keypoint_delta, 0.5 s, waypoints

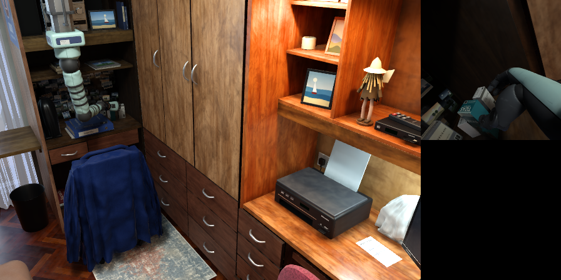R -804 986 2744, -36 43 83, 92 0 40, 54, tips 15 12 124, 24 82 126, 5 82 125, -14 82 122, -35 82 109. Base. Camera 1146, 0 43 90, 100 0 0

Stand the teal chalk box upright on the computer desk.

R471537569506498504498498499t500500500i500500500m500500500r500500500l500500500
